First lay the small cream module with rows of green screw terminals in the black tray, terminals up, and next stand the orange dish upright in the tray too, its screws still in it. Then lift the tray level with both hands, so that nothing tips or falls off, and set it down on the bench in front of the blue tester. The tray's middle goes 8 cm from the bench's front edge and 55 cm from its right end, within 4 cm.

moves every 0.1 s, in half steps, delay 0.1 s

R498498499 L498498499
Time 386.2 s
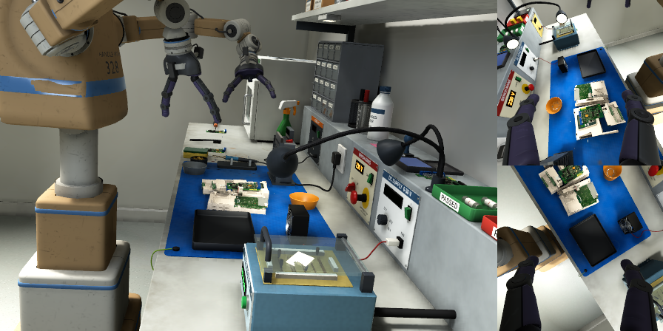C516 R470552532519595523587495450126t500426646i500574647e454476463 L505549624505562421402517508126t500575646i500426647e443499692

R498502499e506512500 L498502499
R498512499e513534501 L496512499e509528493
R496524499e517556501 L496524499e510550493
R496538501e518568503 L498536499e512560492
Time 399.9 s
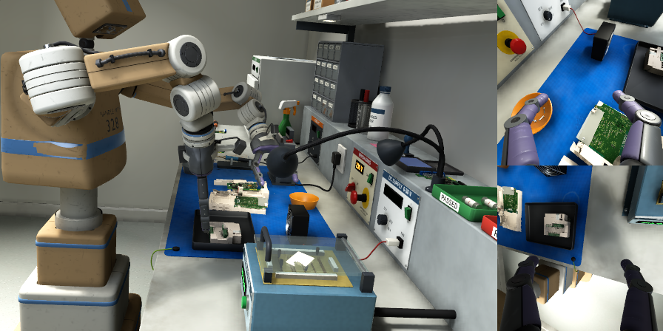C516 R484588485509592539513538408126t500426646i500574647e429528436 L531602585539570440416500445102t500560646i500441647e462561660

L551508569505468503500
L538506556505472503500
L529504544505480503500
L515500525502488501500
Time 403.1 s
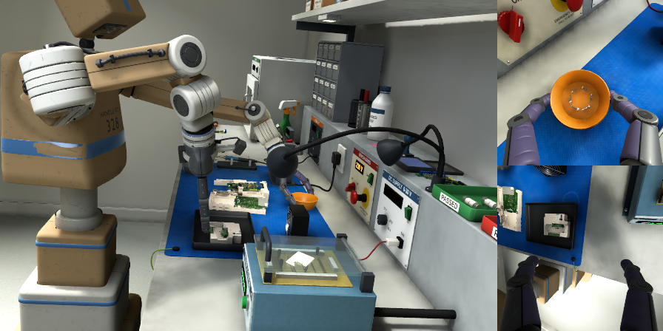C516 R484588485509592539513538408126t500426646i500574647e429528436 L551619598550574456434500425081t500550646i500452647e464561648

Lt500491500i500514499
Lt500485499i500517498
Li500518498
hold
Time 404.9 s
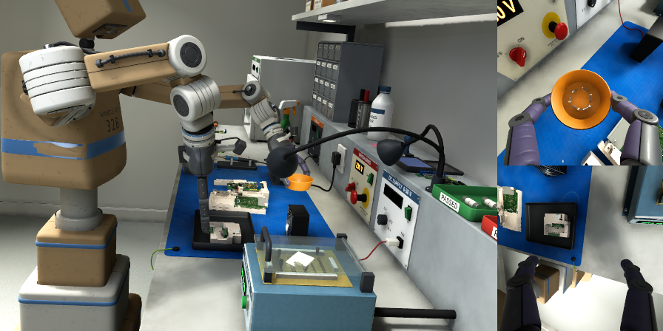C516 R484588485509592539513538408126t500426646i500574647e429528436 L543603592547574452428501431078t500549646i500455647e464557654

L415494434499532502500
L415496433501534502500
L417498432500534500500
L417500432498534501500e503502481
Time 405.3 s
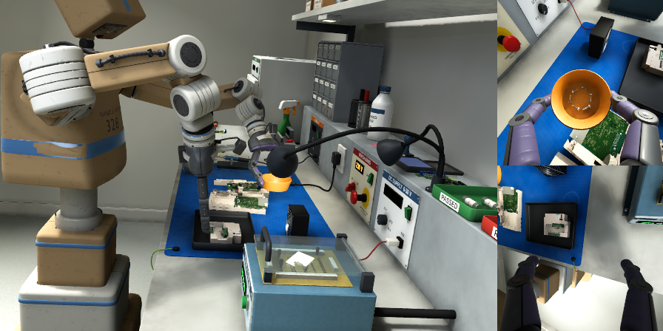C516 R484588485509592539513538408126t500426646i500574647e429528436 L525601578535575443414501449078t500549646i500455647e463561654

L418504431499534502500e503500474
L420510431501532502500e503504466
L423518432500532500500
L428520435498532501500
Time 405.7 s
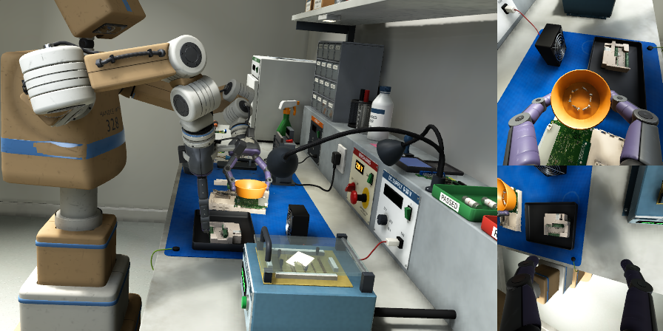C516 R484588485509592539513538408126t500426646i500574647e429528436 L507603563519575436404500471078t500549646i500455647e463562649

L442518448498526501500
L456514461500520500500
L473506478500512500500
L488502493
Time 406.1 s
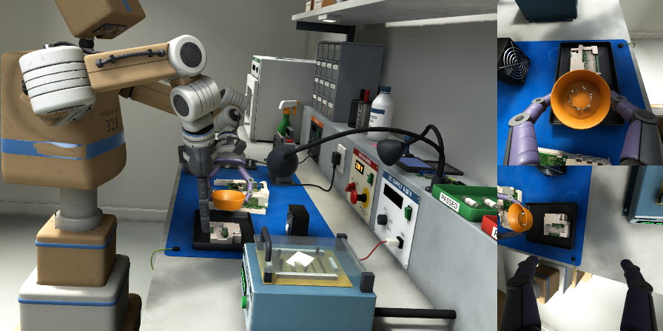C516 R484588485509592539513538408126t500426646i500574647e429528436 L495607550507574434400500491078t500549646i500455647e463565642

hold
hold
L498496501
hold
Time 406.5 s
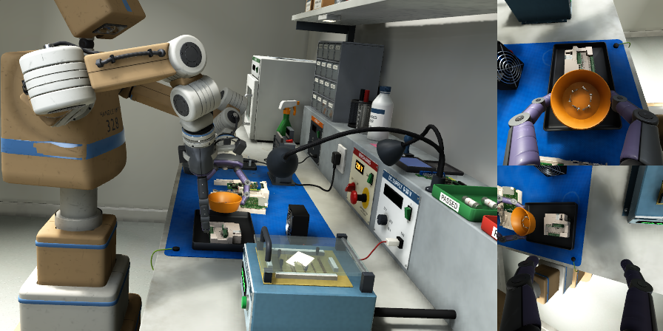C516 R484588485509592539513538408126t500426646i500574647e429528436 L493608549505574433400500493078t500549646i500455647e463565641

L499500502
L501512504
L503526503
L501532502
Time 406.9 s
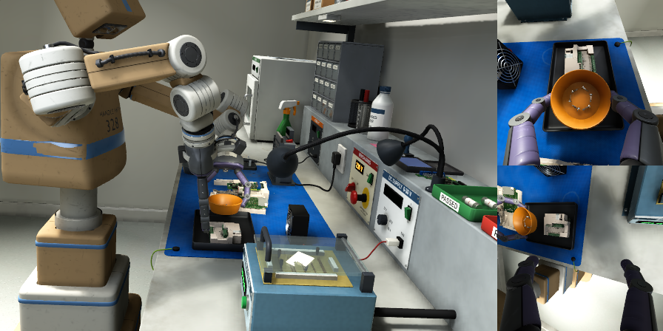C516 R484588485509592539513538408126t500426646i500574647e429528436 L494610549505574433400500493078t500549646i500455647e463566641

L499532502
L499528502
L497522503t500491500i500514499
L496510501t500497500i500505500
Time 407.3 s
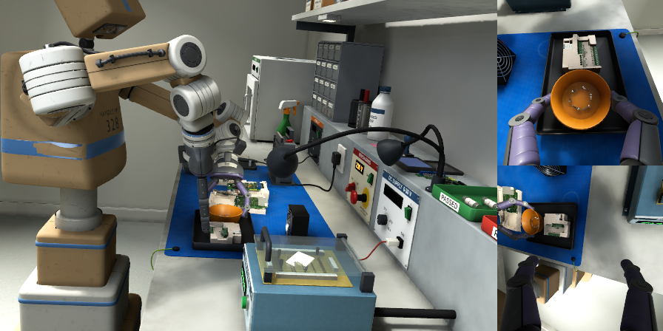C516 R484588485509592539513538408126t500426646i500574647e429528436 L494617549505574433400500493078t500549646i500455647e461570640

Lt500501500i500499500
Lt500503500i500497500
Lt500505500i500496500
Lt500508500i500490500
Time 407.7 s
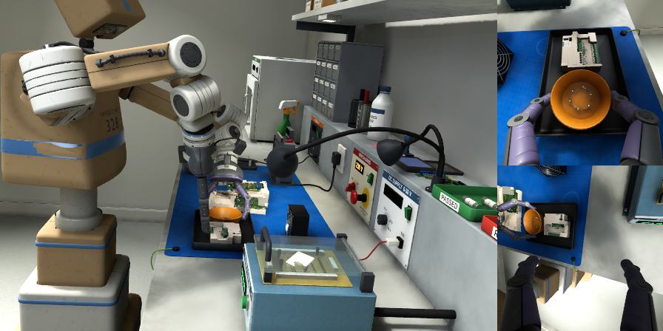C516 R484588485509592539513538408126t500426646i500574647e429528436 L494618549505574433400500493083t500552646i500452647e461571640

L497498503t500505500i500492500
Lt500501500i500495500
Li500499500
hold
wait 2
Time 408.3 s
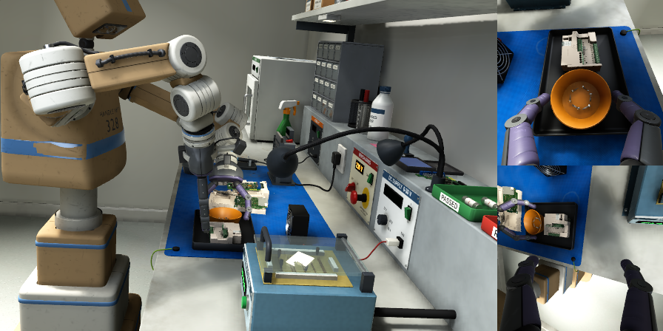C516 R484588485509592539513538408126t500426646i500574647e429528436 L494619549505574433400500493095t500556646i500444647e461571641

hold
hold
L499496502
L501496502
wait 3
R496500507497508503500 L497476503
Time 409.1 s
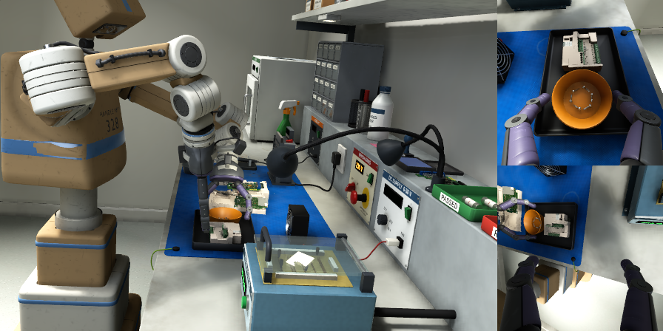C516 R484588485509592539513538408126t500426646i500574647e429528436 L494618549505574433400500493095t500556646i500444647e461570640

R495502512495516505500 L497452505
R494504516494522508500 L496440507
R493504519493526510500 L490438509498500501500
R495504520493528510500 L467452517490500501500
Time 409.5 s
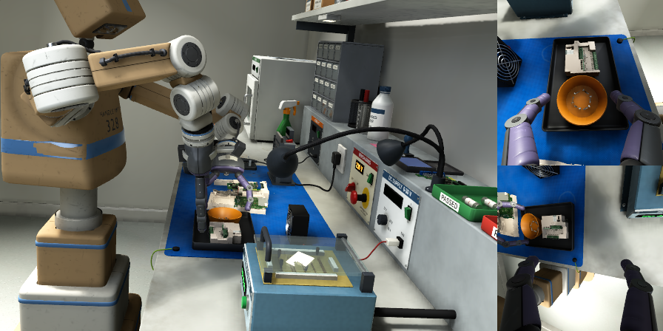C516 R483589487509593535502535406126t500426646i500574647e430527437 L494610550505574433400500492095t500556646i500444647e462567641

R495506520493530510500 L443470526481500499500t500494500i500505500
R494506522495530512500 L426492531472500497500t500488500i500511500e462572579
R495506520495530512500 L422508532468502498500i500512500
R495506520495530512500 L433518529473502499500t500493500i500512500
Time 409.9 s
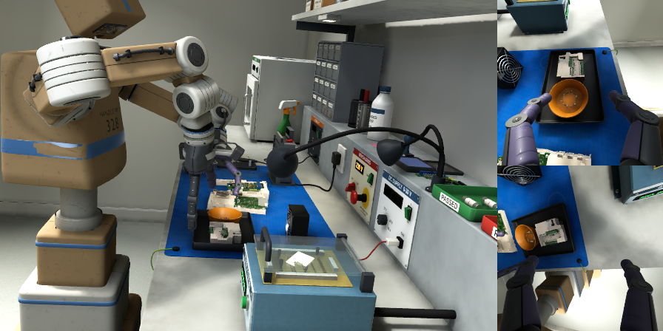C516 R483591491508596528478529407126t500426646i500574647e434524439 L484604554507565425400501492085t500551646i500449647e459575653

R495508520497530513500 L450522522479500500500t500496500i500512500
R497508518497530513500 L474512511t500496500i500512500
R497508519497530513500 L488504503496502499500t500495500i500512500
R498506521499530513500 Lt500489500i500512500
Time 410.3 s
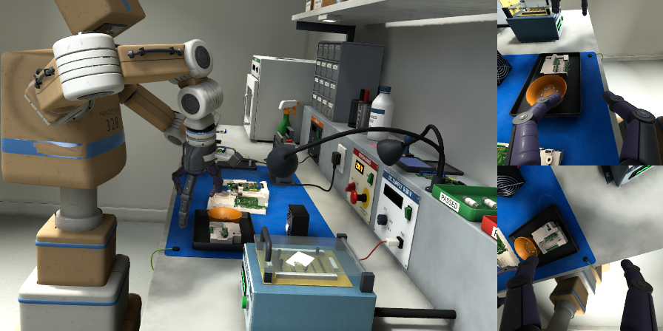C516 R482593495504597524455523414126t500426646i500574647e439522442 L474607558507554416400500492062t500543646i500463647e448587663

R496506522501530512500e517492516 Lt500488500i500512500
R496506522501530512500 Lt500488500i500506500
R496508522501530512500 Lt500488500i500505500
R498508523504530513500 L499496502t500494498i500511497
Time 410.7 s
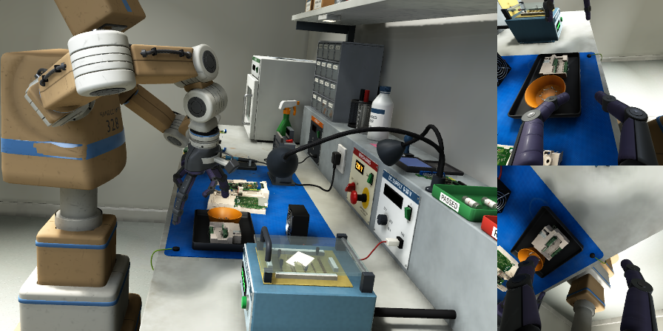C516 R482595499500597524434518427126t500426646i500574647e443521446 L473608558506553416400500493037t500530646i500476647e448588664

R500508523504530513500 Lt500496500i500502500
R501510525503530512500 Lt500494498i500509497
R502510529505532511500 Lt500487496i500516494
R505510534507532510500 Lt500500501i500497501
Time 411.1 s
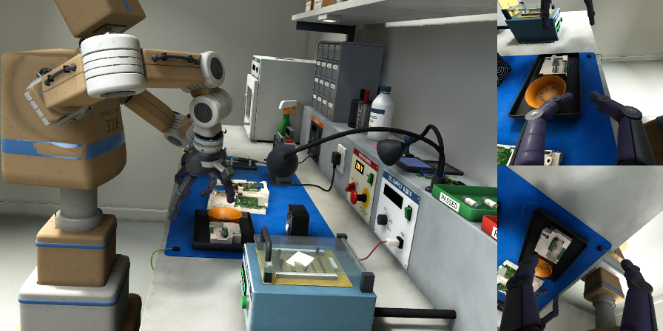C516 R482598504496596526418512444126t500426646i500574647e446522448 L474607558506553415400500493022t500521645i500482646e448588664

R511512539508532512500 Li500491503
R517516545508532512500
R523516554509532510500
R529516560508532508500
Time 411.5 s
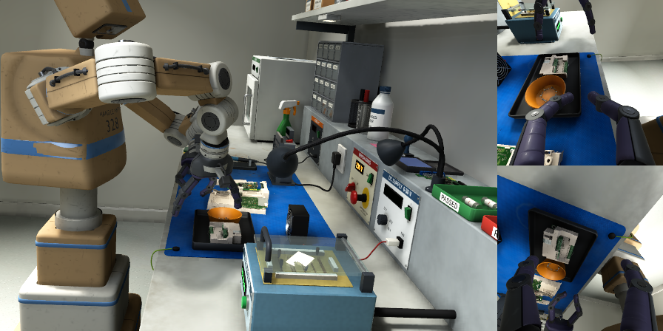C516 R485601512494594532406506467126t500426646i500574647e451525451 L474607558506553416400500493023t500521646i500481646e448588664

R534518563508530508500
R533514557508524506500
R527510544507518504500e525506528
R515504525504512501500e514500519
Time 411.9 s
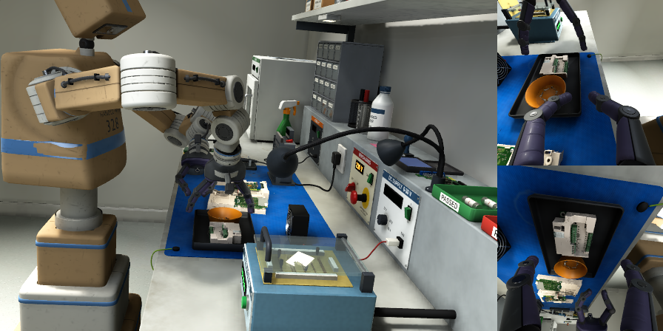C516 R492605525496592539401501488126t500426646i500574647e459528458 L474607558506553416400500493025t500521646i500479647e448588664

Re506504507
hold
hold
hold
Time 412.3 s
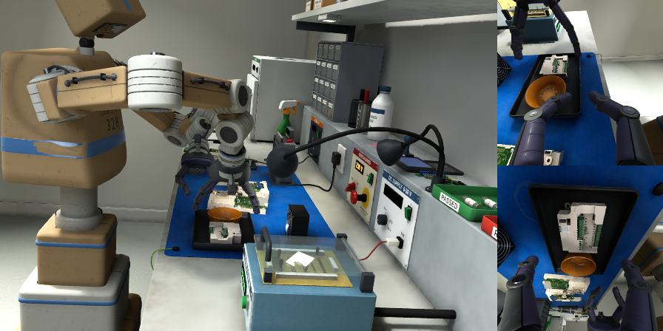C516 R495606528497591541400500493126t500426646i500574647e460529460 L474607558506553415400501493025t500521646i500479647e448587664

hold
R497496503
R495494504 L498498501
hold
hold
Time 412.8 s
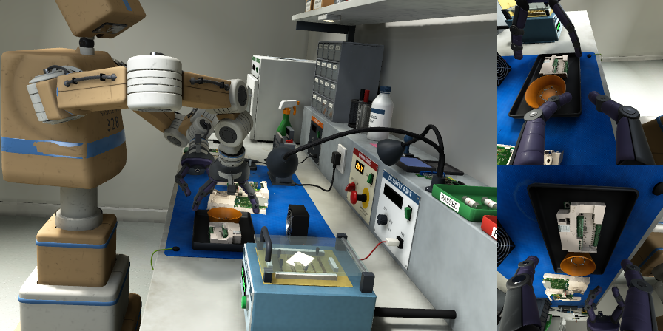C516 R494606528497591541400500493126t500426646i500574647e460529460 L474607558506553415400500493025t500521646i500479647e448587664

L499498502
hold
Rt500499499i500502499
Rt500492496i500508496
Rt500482489i500518490
Rt500477484i500524485
Rt500481484i500521485
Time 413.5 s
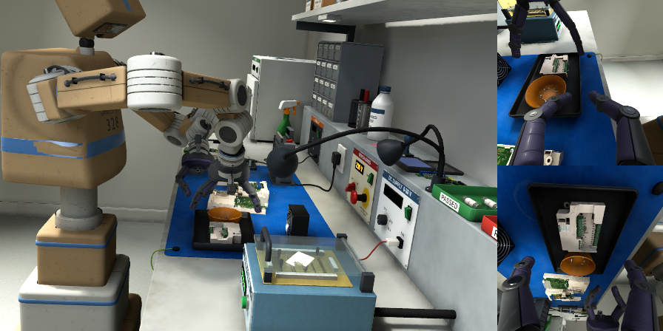C516 R494606528497591541400500493126t500417642i500581643e460529460 L474608558506553415400500493025t500521646i500479647e448587664

Rt500490490i500513490
hold
Rt500499499
hold
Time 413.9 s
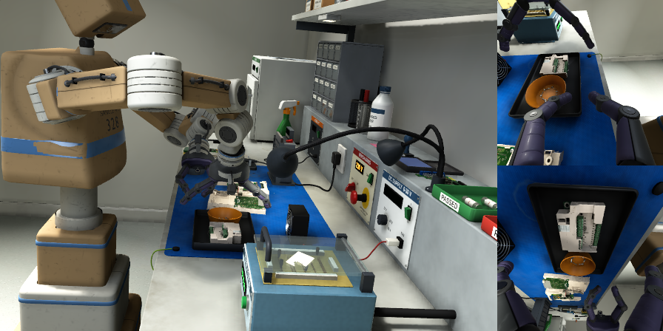C516 R494606528497591541400500493126t500400627i500602629e460529460 L474608558506553415400500493025t500521646i500479647e448587664

R497508503t500505505i500494504 L499506496t500499500i500501500
R498530507t500505505 L498524486
R498546509t500505504i500494503 L498538480
R498550509t500505504i500495503 L499544482
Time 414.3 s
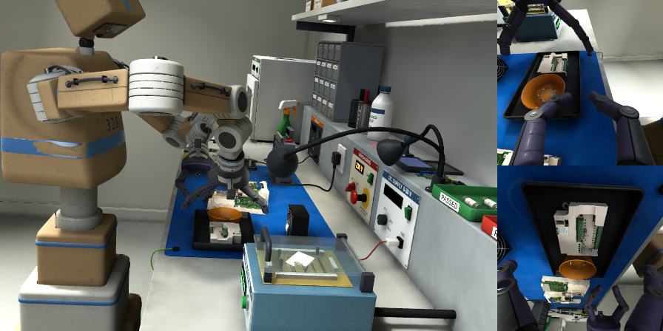C516 R494611529497591541400500493126t500403631i500597632e461530460 L474611556506553415400500493024t500520646i500480647e447589662

R498546507t500503502i500499501 L499542488
R497538505t500508505i500491506 L498534492500498500500
R497526503t500502501i500497502 L497524497
Rt500506504i500489506
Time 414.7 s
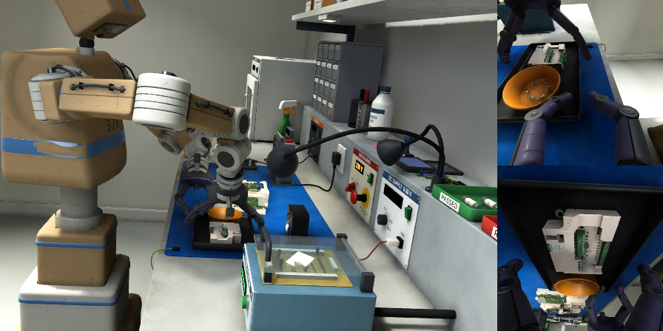C516 R494621530497591541400500493126t500410635i500591636e463536462 L474620553506553416400500492023t500520646i500480647e444593659

Rt500498499i500502498
Ri500503498
Rt500507505i500491506 Lt500495500i500505500
Rt500510508i500489508
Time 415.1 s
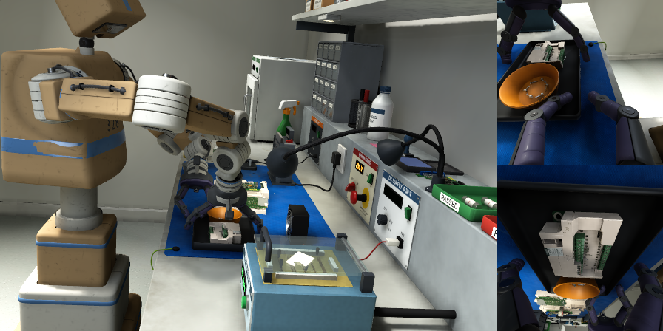C516 R494621530497591541400500493126t500409635i500590636e463537462 L474621553507553416400500492023t500520646i500480647e444594659

Rt500510507i500488508 Lt500495500i500505500
Rt500504503i500499501 Lt500495500i500505500
Rt500506502i500485505 Lt500495500i500505500
Rt500516506i500469509 Lt500495500i500505500
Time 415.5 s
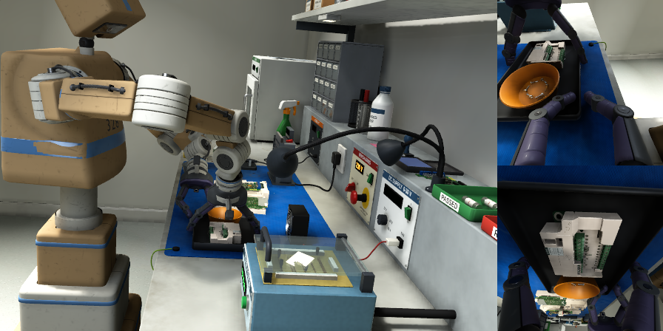C516 R494621530497591541400500493126t500417641i500583642e463537462 L474621553507553416400500492010t500513646i500486647e444594659

Rt500525507i500455509 Lt500495500i500505500
R499498502 Lt500495500i500505500
Rt500528509i500455509 Lt500495500i500505500
Lt500496498i500506497
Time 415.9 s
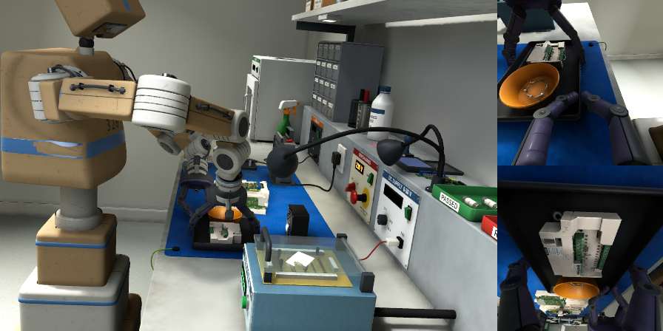C516 R494621530497591541400500493126t500418641i500580643e463537462 L474621553507553416400500492000t500508647i500491647e444594659

Lt500487493i500519490
Lt500479487i500531480
Lt500476485i500534477
Li500535477
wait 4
L497496503
hold
hold
Le510490507
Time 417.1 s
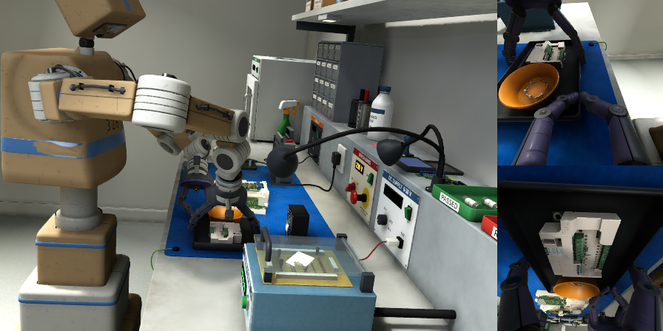C516 R494621530497591541400500493126t500418642i500580643e463537462 L474621553507553416400500492000t500506645i500493646e444594659

Le522472519
Le529458523
Le531452520
Le530450519
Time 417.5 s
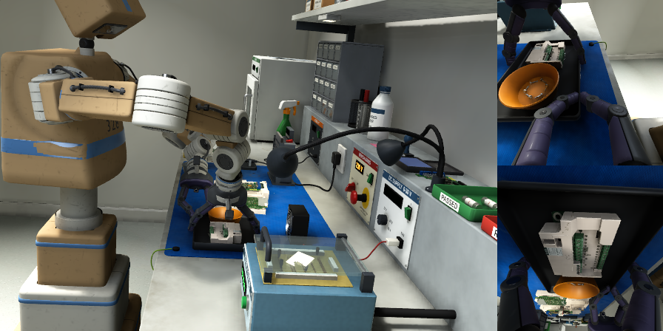C516 R494621530497591541400500493126t500418642i500580643e463537462 L474621553507553416400500492000t500506645i500493646e447589662

Le529448515
R499492502 L497488503e526452509
R498476501 L497470503e519462507
R498458501 L497456503e514470504
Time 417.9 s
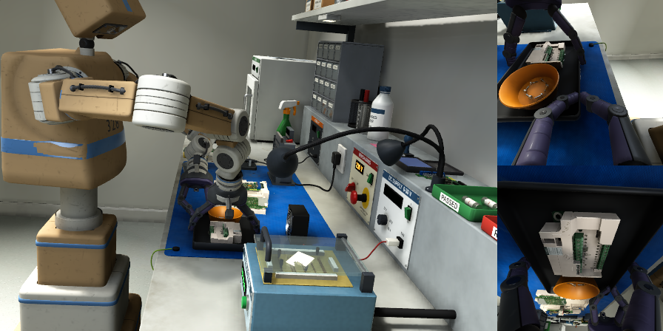C516 R494620530497591541400500493126t500418642i500580643e463537462 L474620553507553416400500492000t500506645i500493646e453578666

R498446501 L496450501
R496446493e491466496 L496450495500504500500
R495450474500506500500 L500450479500508500500
R491460453500514500500 L504460462500514500500
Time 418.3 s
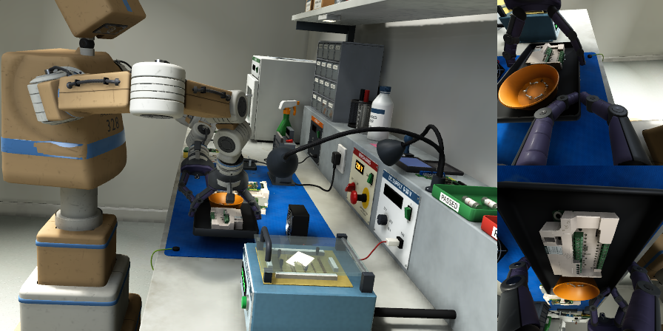C516 R494610529498591541400500493126t500418642i500580643e461532460 L474610552505553416400500494000t500506645i500493646e456572666

R487478431500520500500 L505478445500520500500
R484492419500522500500 L507494436500522500500
R485496417500522500500 L508500431500522500500
R487500416498522501500 L509500429498522501500
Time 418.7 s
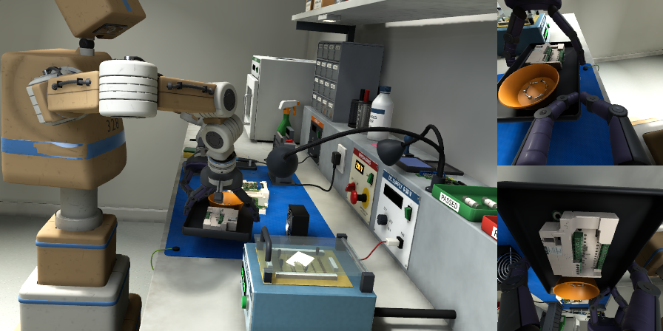C516 R492607514504591541400500509126t500418642i500580643e451531449 L476606539493554416400500509000t500506645i500493646e461567653

R488502420498520501500 L510502431498522499500
R489508424498518501500 L509510435499520498500
R490522434498516501500 L509522443499516498500
R493534452500512500500 L507536459500510500500
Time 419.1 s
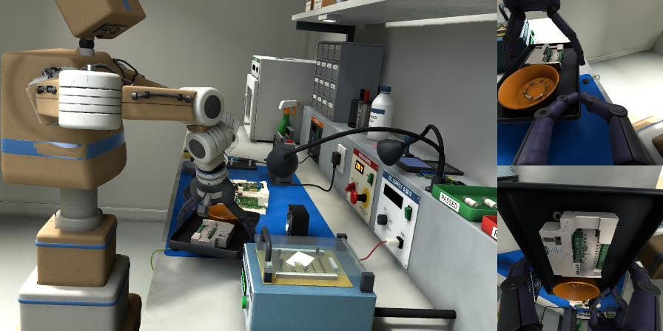C516 R490609496510591540403500523126t500418642i500580643e439534440 L478608524479553418403500524000t500506645i500493646e463563633

R495542476 L503544481
R496542495498502499500 L499546498499500498500
R499536502e510506506 L499540504
R497524503 L497526505e495506489
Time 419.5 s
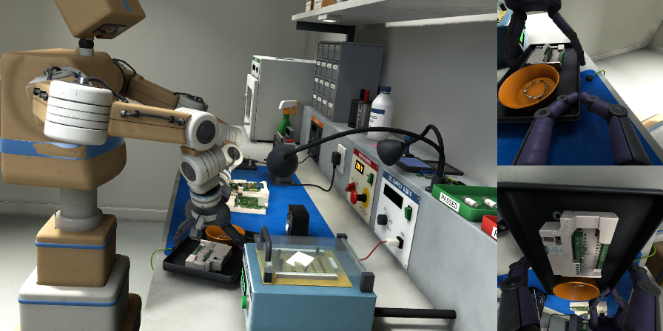C516 R489619491511591539404500528126t500418642i500579643e436539437 L479618520476553418404500528000t500506645i500493646e460564621

R496512501 L497514503e498498492
Lt500486493i500523488e502496491
L497500503t500498499i500504499
Lt500502500i500499500
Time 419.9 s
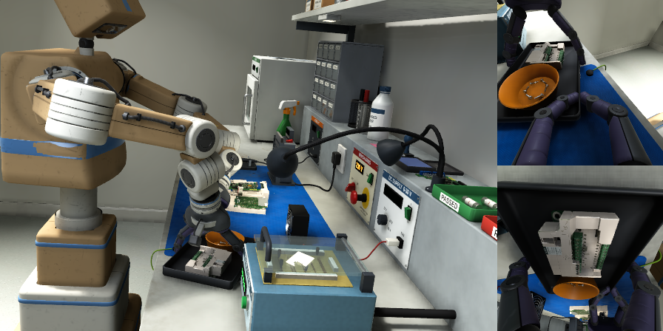C516 R489621491512591539404500528126t500418642i500579643e437539438 L479621520477553418404500527000t500506645i500493646e459565620

Lt500503500i500496500
L496498501t500508500i500493500
Lt500510500i500490500
Lt500507500i500490500
